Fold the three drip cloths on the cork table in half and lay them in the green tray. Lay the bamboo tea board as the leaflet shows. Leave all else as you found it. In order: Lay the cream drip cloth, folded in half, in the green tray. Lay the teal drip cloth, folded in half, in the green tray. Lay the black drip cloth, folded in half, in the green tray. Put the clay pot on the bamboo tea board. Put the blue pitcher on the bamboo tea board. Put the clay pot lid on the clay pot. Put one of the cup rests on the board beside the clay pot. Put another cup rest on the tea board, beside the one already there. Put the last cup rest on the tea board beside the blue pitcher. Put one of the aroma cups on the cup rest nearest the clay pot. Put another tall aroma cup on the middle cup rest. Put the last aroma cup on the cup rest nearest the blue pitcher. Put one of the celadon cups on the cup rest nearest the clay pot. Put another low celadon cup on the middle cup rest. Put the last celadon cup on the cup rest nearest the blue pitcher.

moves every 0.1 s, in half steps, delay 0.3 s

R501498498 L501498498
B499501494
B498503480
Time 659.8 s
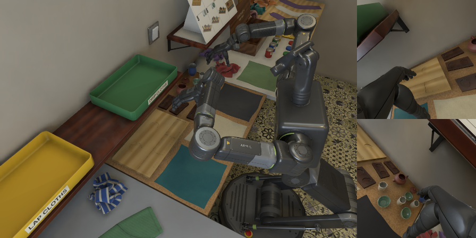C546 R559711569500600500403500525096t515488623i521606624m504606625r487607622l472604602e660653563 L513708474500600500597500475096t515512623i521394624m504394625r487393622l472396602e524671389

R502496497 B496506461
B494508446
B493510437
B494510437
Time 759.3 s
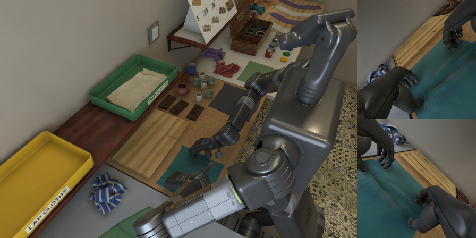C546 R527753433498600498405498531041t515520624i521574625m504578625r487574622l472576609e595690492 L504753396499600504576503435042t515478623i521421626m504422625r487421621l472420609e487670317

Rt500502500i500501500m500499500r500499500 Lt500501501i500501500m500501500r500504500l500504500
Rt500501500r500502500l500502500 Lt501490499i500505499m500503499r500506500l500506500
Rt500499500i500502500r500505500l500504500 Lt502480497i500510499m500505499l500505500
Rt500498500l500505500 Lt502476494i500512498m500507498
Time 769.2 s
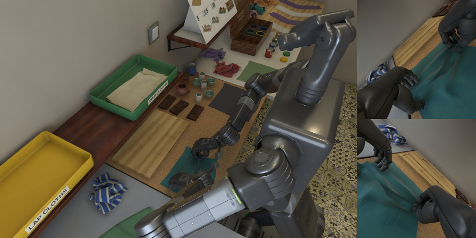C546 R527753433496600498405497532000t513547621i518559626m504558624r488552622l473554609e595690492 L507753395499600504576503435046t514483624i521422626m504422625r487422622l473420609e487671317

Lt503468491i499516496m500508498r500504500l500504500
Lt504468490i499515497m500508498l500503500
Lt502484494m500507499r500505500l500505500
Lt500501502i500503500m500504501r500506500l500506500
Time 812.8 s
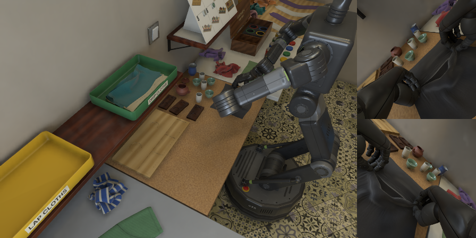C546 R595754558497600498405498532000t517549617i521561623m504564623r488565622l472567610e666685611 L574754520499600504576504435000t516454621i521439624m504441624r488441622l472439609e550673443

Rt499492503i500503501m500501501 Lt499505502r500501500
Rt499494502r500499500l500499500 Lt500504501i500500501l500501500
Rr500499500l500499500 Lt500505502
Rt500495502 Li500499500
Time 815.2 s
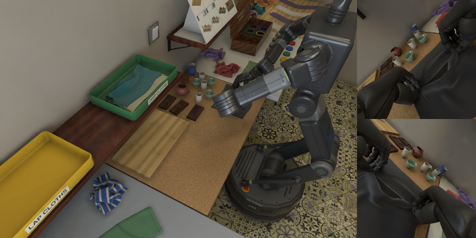C546 R594754558497600498405498532000t516547621i521559625m504560624r488556622l472558610e666685611 L574754520499600505575504434000t515454622i520441625m504444624r487446622l472444609e550673443

hold
Rl500499500
Rt503524486i498481492m501490496r500499500
R504504501 L504506495
R506498499 L504498495
R506490499 L502490497
R504478498500500500500t502524486l501499500 L501478498
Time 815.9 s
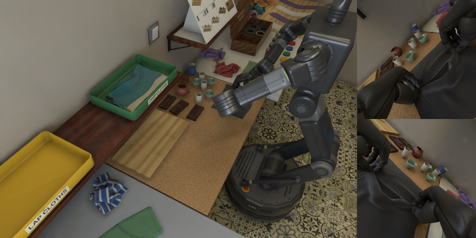C546 R594754558497600498405498532000t517548621i523559625m503559625r488554622l472556610e666685611 L574754519499600505576504435000t516454622i522441625m505444624r487447622l472445609e550673443

R503468500502500501500r500499500 L500468500m500507497
R501464498500500503500 L501464498t504474485
R501464498500500503500e496486509 L500464500502500501500e491480498
R500466500 L498464499
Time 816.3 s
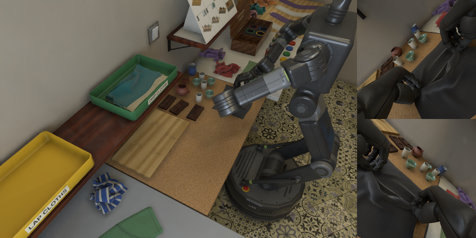C546 R595752558498600498405499532000t518548621i525559625m504555623r488554622l472556610e667684612 L574752519499600504576503435000t516453622i522442625m505444624r487447622l472445609e550672443

R500466500502500501500 L500466500r500501500
R500466500 L500466500
R501464498 L500466500
R500464500 L498464499
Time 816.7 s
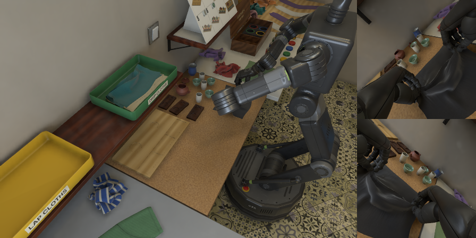C546 R595745558496600498405497532000t518549621i525559625m504555623r488553622l473555610e666682614 L574745519499600505576504435000t516453622i522442625m504445624r487447622l472445609e548669442

R500464500500500503500 L497464500502500501500
R499466502 L497464500e493480500
R500466500 L497466500e492480501
R500466500 L497466500e492480501
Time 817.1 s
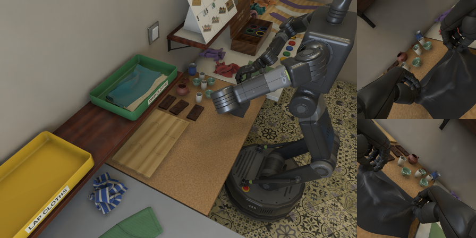C546 R595739558496600499405496532000t518549621i525559625m504555623r488553622l473555610e666680615 L574739519499600505576504435000t516453622i522442625m504445624r487448622l472445609e547666441

R500466500 L497466500502500501500e494484498
R499464502502500501500 L496464502e494482498
R498466503 L496466502
R496466502500500503500 L493468502500500503500
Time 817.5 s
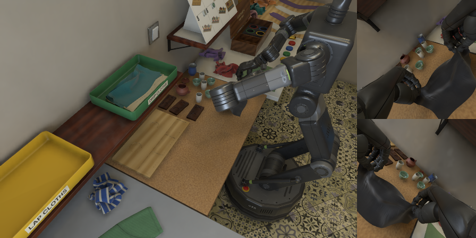C546 R595732558495600499406495533000t518549621i525559625m504555623r488553622l473555610e666678616 L573732519499600505576504435000t516453622i522442625m504445624r487448622l472445609e546662441

R495466504 L493468502
R495468504500500503500e490484507 L492466504
R492468504 L492466504502500501500
R489468504502500501500 L490468503502500501500
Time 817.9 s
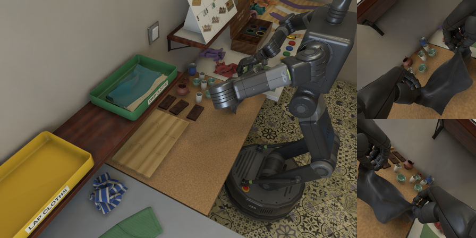C546 R594725558494600500406494532000t518549621i525559625m504555623r488553622l473555610e665676617 L572725520497600506575506435000t516453622i522442625m504445624r487448622l472445609e544659440

R489468504502500501500 L489468504
R491470506 L491472506502500501500e494478501
R494476505 L494478505
R495482504500500503500 L495482504502500501500
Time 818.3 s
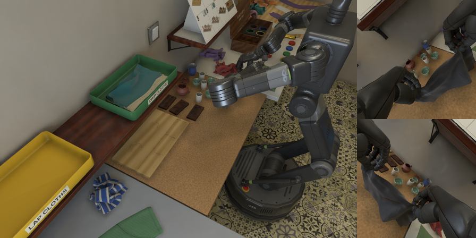C546 R593719559492600500406493533000t518549621i525559625m504555623r488553622l473555610e663673619 L570719521496600507575507435000t516453622i522442625m504445624r487448622l472445609e543656439

R496490502 L497488500
R500494500
hold
R501498498 L500498500
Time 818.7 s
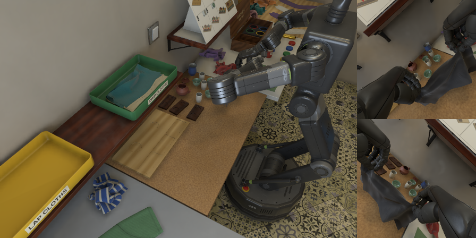C546 R591715560491600501406492532000t518549621i525559625m504555623r488553622l473555610e661671619 L569715522496600508575508435000t516453622i522442625m504445624r487448622l472445609e543652439

hold
hold
hold
hold
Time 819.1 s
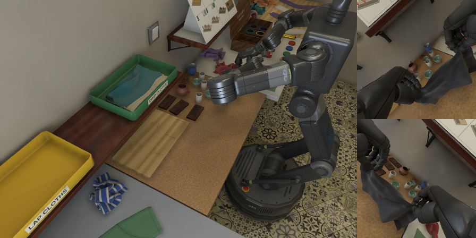C546 R591714561491600501406491532000t518549621i525559625m504555623r488553622l473555610e662671619 L568714522496600508575508435000t516453622i522442625m504445624r487448622l472445609e543652439

hold
hold
hold
hold
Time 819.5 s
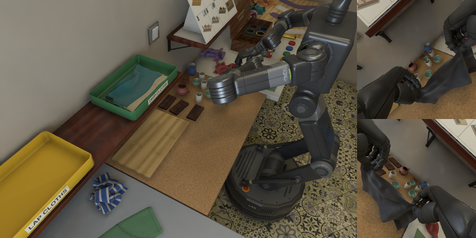C546 R591714561491600501406491532000t518549621i525559625m504555623r488553622l473555610e661671619 L568714522496600508575508435000t516453622i522442625m504445624r487448622l472445609e543652439

hold
hold
hold
hold
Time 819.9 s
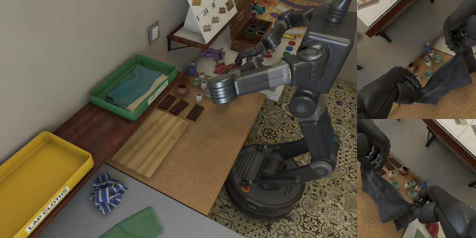C546 R591714561491600501406491532000t518549621i525559625m504555623r488553622l473555610e661671619 L568714522496600508575508435000t516453622i522442625m504445624r487448622l472445609e543652439

hold
R496500502500498500500 L505498496500496500500
R492500504500494497500 L511498496500494500500
R488502506500490497500 L515500494498490499500
R486504505500486497500 L518500493498486499500
R488508503500484497500 L519500492497484498500
R489508504500484497500 L519500492498484499500
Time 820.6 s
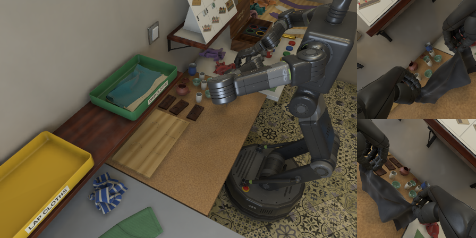C546 R590714561492600500405492530000t518549621i525559625m504555623r488553622l473555610e661670620 L569714521495600508577508437000t516453622i522442625m504445624r487448622l472445609e543653440

R493508502498484499500 L515500494500486497500
R496510502498486499500 L512502494500486497500
R498512499500486497500 L509502494497486498500
R498512499500486497500 L506502495497486498500
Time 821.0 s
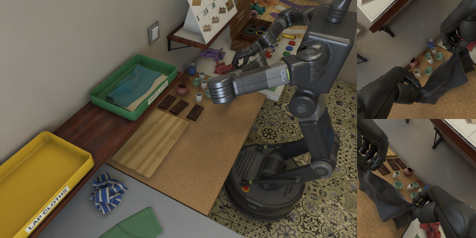C546 R587716562494600499402494520000t518549621i525559625m504555623r488553622l473555610e662668621 L573714520496600506583506445000t516453621i522442625m504445624r487448622l472445609e543656444

R501512498500492497500 L502504497497492498500e500502510
R504516498500500497500 L500508500498500496500
R509518494500508497500 L498516499498508496500i498520492
R515522494500512497500 L497522498500510497500
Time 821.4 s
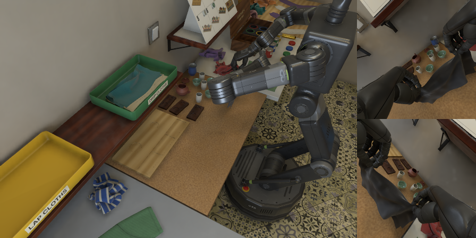C546 R587719562496600498401496511000t518549621i525559625m504555623r488553622l473555610e664667622 L574715519498600504588504453000t516452621i522442625m504445624r487448622l472445609e544659447

R519520492498512496500 L497522498498512499500l501501500
R520518490500512497500 L497520498498512499500
R518514489500514497500e493514492 L496516499498514499500t504474485m500508496
R516510489501514498500 L497514500500514497500
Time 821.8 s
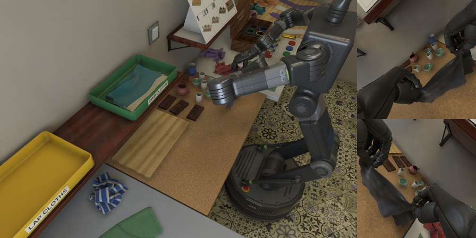C546 R589723561498600498401498516000t518549621i525559625m504555623r488553622l473555610e664669621 L574719519500600503586501449000t516452621i525444625m504444624r487448622l472445609e544659446

R516508489500514500500 L497510500501516498500
R517508490500516500500 L497510500500516500500e497488488
R517508490500516500500 L497510500500516500500
R516506489500516500500 L498510503500514500500
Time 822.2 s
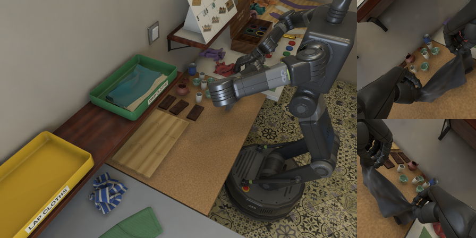C546 R592726560499600498403500524000t518549621i525559625m504555623r488553622l473555610e663672619 L573722519502600502581500441000t516451621i525444625m504444624r487448622l473446609e544658443

R516506489500516500500 L496508502500514500500
R517506490501516498500 L496506502502516501500
R518504489501514498500 L496506502500516500500
R517504488500514500500 L498506503500516500500
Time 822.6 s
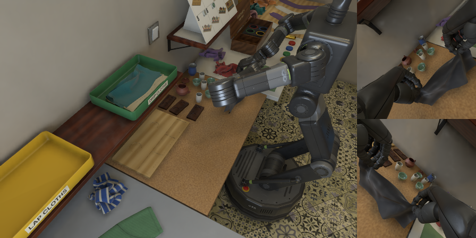C546 R595727558499600497406500535000t518549621i525559625m504555623r488553622l473555610e663676617 L573724520502600502574500433000t515451621i525444625m504444624r487448622l473446609e544657440

R518504489500516500500 L496504505500516500500
R517502490500516500500 L496504502503514500500
R516500489500514500500 L496502502501514498500
R512500491500512500500 L498502503500512500500
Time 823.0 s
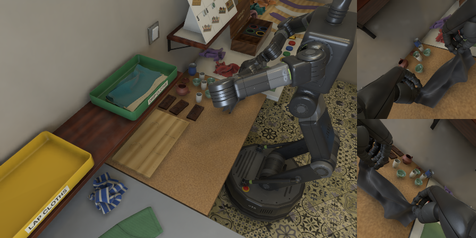C546 R599729556499600498410500544000t518549621i525559625m504555623r488553622l473555610e663680614 L572726520502600501566500425000t515451621i525444625m504444624r487448622l473446609e544655438

R510500493501508498500 L498498503500510500500
R508500493501506498500 L499500502500506500500
hold
R503500500500502500500
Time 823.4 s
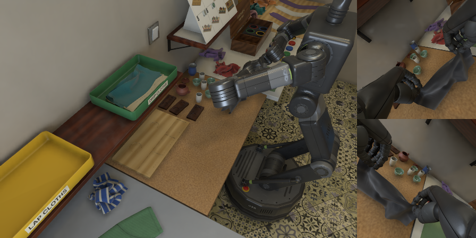C546 R601729554499600498415500552000t518549621i525559625m504555623r488553622l473555610e662684611 L571727521502600502559500419000t515451621i525444625m504444624r487448622l473446609e543654436

hold
hold
hold
hold
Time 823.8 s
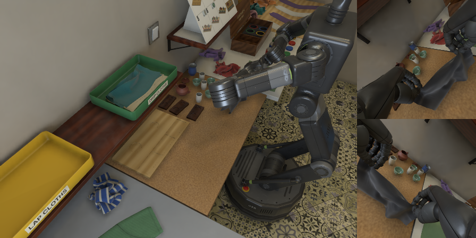C546 R602729553499600498416500554000t518549621i525559625m504555623r488553622l473555610e662685610 L571727521502600502558500418000t515451621i525444625m504444624r487448622l473446609e543653436

L500498500
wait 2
R500502500 L500502500e498494506
R500506500 L500506500e500498507
R501510498 L502512501
R501512498 L503516500
R501514498 L503518500
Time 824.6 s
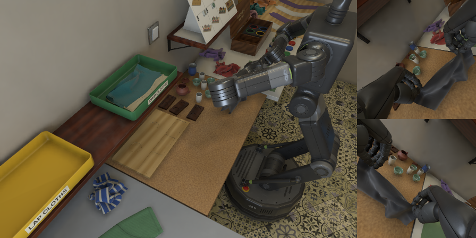C546 R602730553499600498416500554000t518549621i525559625m504555623r488553622l473555610e662685610 L571727521502600502558500418000t515451621i525444625m504444624r487448622l473446609e543653436

R500514500 L501518498
R500516500e502500501 L500518500
R502516501e502498501 L500518500
R500514500 L500518500
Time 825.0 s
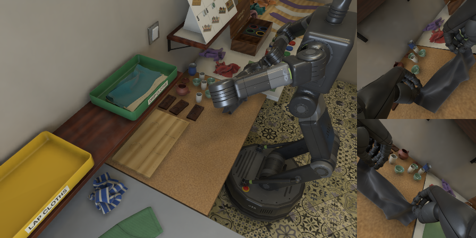C546 R602732553499600498416500554000t518549621i525559625m504555623r488553622l473555610e663686610 L571730521502600502558500418000t515451621i525444625m504444624r487448622l473446609e544654437

R502514501 L501518498
R500514500 L501518498
R500514500 L503518500
R501514498 L500518500
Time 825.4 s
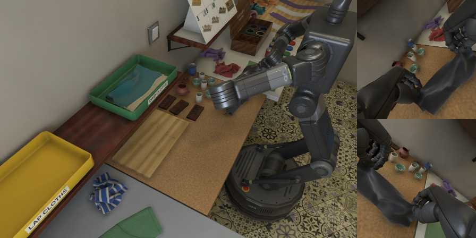C546 R602736553499600498416500554000t518549621i525559625m504555623r488553622l473555610e663686610 L571734521502600502558500418000t515451621i525444625m504444624r487448622l473446609e544657437

R501516498 L500518500
R503516500 L500518500
R500514500 L500516500
R500512500 L500514500
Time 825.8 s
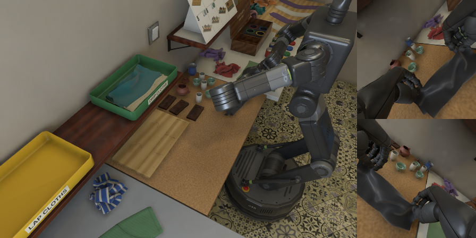C546 R602739553499600498416500554000t518549621i525559625m504555623r488553622l473555610e664687609 L571738521502600502558500418000t515451621i525444625m504444624r487448622l473446609e545659437

R500510500 L500512500
R500508500 L502510501
R500506500 L500506500e498500506
hold
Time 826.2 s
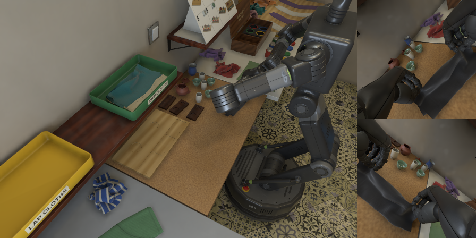C546 R602742553499600498416500554000t518549621i525559625m504555623r488553622l473555610e665687609 L571741521502600502558500418000t515451621i525444625m504444624r487448622l473446609e546661437

hold
hold
hold
hold
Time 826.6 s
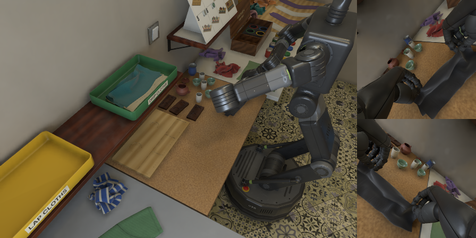C546 R602743553499600498416500554000t518549621i525559625m504555623r488553622l473555610e665688608 L571743521502600502558500418000t515451621i525444625m504444624r487448622l473446609e546662438

R499498502 L499500502 B499500500
R495498504 L495500504 B497500500
R491498506 L491498506 B494500500
R488498506 L488498506 B492500500
R484498508e491490506 L484498508 B490500500
R482498511 L482498511 B489500500
R478498513 L478496513 B487500500
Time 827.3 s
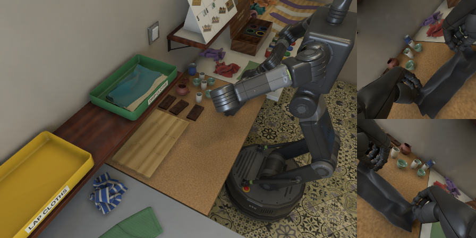C546 R602743554499600498416501554000t518549621i525559625m504555623r488553622l473555610e666688608 L570743521503600502558500418000t515451621i525444625m504444624r487448622l473446609e546662438

R475498514 L475498514 B485500500
R474496515 L472496514 B484500500
R474498515 L472498517 B484500500
R471498516 L471498518 B483500500
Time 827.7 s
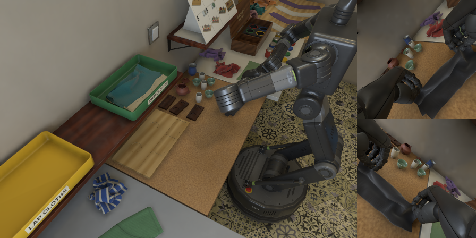C546 R602743553499600498416500554000t518549621i525559625m504555623r488553622l473555610e668686606 L571743521503600502558500418000t515451621i525444625m504444624r487448622l473446609e550660437

R470498517 L470498517e494488515 B483500500
R470498517 L471498516e494486515 B483500500
R472498517 L472498514 B484500500
R474498515e486488505 L474498515 B485500500
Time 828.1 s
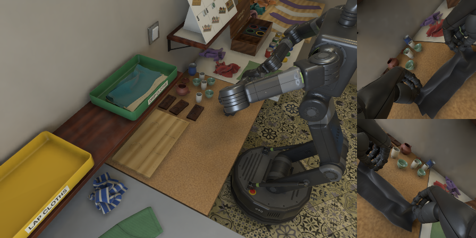C546 R602743553499600498416500554000t518549621i525559625m504555623r488553622l473555610e671685604 L571743521503600502558500418000t515451621i525444625m504444624r487448622l473446609e555659435

R474498515 L474498515 B485500500
R478498513 L478498513 B487500500
R482498511 L482498511 B488500500
R483498510 L483498510 B490500500
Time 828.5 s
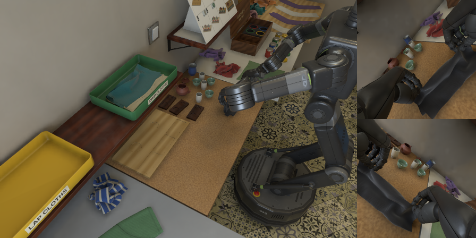C546 R602743553499600498416500554000t518549621i525559625m504555623r488553622l473555610e675684601 L571743521502600502558500418000t515451621i525444625m504444624r487448622l473446609e560657434

R486498509 L486498509 B492500500
R491498506 L489498504 B494500500
R495498504 L493498502
R497498500
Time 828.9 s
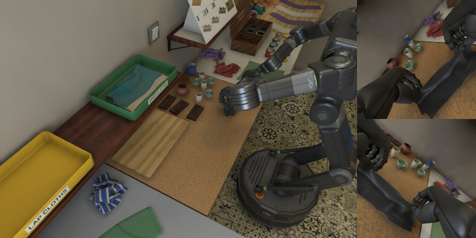C546 R602743553499600498416500554000t518549621i525559625m504555623r488553622l473555610e677683599 L571743521503600502558500418000t515451621i525444625m504444624r487448622l473446609e564656434

hold
hold
hold
hold
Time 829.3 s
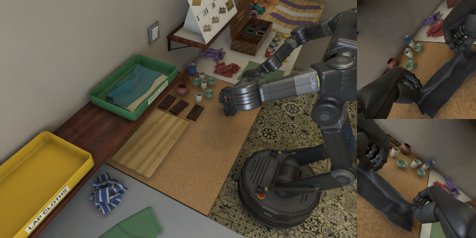C546 R602743553499600498416500554000t518549621i525559625m504555623r488553622l473555610e678682598 L571743521502600502558500418000t515451621i525444625m504444624r487448622l473446609e565655433

hold
R505498496 L505498496
R508500496502498501500 L509500494502498501500
R515502494500496503500 L515502494502496501500
R519502492500496503500 L519504492502494501500
